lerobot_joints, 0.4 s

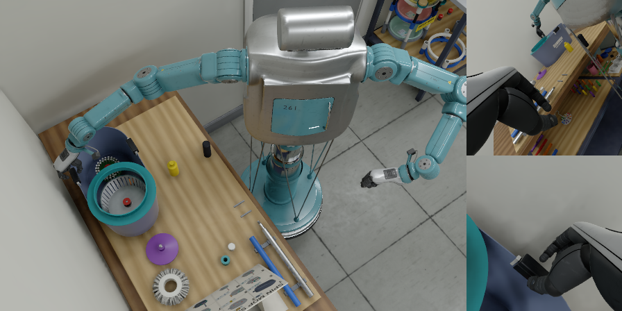R joints -23 62 41 56 54 -50 15, 235 -823 221, 2 0 -100, 50 -86 1, 18, tips 16 24 125, 16 70 126, 7 44 73. L joints 12 72 -40 110 125 -49 -88, 300 241 208, 1 -34 -94, -7 94 -34, 2, tips 15 -34 124, 16 -59 125, 6 -44 74. Torso joints 466. Base. Camera 979 -224 1775, -46 -1 -89, 2 100 -2
{"right_j1.pos": -22.6, "right_j2.pos": 62.2, "right_j3.pos": 40.9, "right_j4.pos": 56.3, "right_j5.pos": 53.6, "right_j6.pos": -49.6, "right_j7.pos": 15.0, "right_grip.pos": 19, "right_thumb_x.pos": 15.6, "right_thumb_y.pos": 23.7, "right_thumb_z.pos": 124.5, "right_index_x.pos": 15.5, "right_index_y.pos": 69.8, "right_index_z.pos": 125.5, "right_middle_x.pos": 6.6, "right_middle_y.pos": 44.4, "right_middle_z.pos": 73.0, "left_j1.pos": 12.4, "left_j2.pos": 72.4, "left_j3.pos": -40.1, "left_j4.pos": 109.7, "left_j5.pos": 124.9, "left_j6.pos": -49.5, "left_j7.pos": -87.7, "left_grip.pos": 2, "left_thumb_x.pos": 15.0, "left_thumb_y.pos": -34.3, "left_thumb_z.pos": 124.3, "left_index_x.pos": 15.7, "left_index_y.pos": -58.9, "left_index_z.pos": 125.3, "left_middle_x.pos": 6.2, "left_middle_y.pos": -43.7, "left_middle_z.pos": 74.1, "t1.pos": 465.9, "forward.pos": 0.0, "left.pos": 0.0, "turn_left.pos": 0.0}

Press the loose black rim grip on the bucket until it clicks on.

{"right_j1.pos": -25.2, "right_j2.pos": 62.2, "right_j3.pos": 44.3, "right_j4.pos": 59.3, "right_j5.pos": 53.0, "right_j6.pos": -52.0, "right_j7.pos": 16.1, "right_grip.pos": 19, "right_thumb_x.pos": 15.4, "right_thumb_y.pos": 23.1, "right_thumb_z.pos": 124.5, "right_index_x.pos": 15.4, "right_index_y.pos": 69.9, "right_index_z.pos": 125.3, "right_middle_x.pos": 6.6, "right_middle_y.pos": 43.4, "right_middle_z.pos": 74.0, "left_j1.pos": 12.4, "left_j2.pos": 72.4, "left_j3.pos": -40.1, "left_j4.pos": 109.7, "left_j5.pos": 124.9, "left_j6.pos": -49.5, "left_j7.pos": -87.7, "left_grip.pos": 2, "left_thumb_x.pos": 15.3, "left_thumb_y.pos": -34.7, "left_thumb_z.pos": 124.2, "left_index_x.pos": 15.5, "left_index_y.pos": -59.3, "left_index_z.pos": 125.4, "left_middle_x.pos": 6.2, "left_middle_y.pos": -43.6, "left_middle_z.pos": 73.7, "t1.pos": 465.9, "forward.pos": 0.0, "left.pos": 0.0, "turn_left.pos": 0.0}
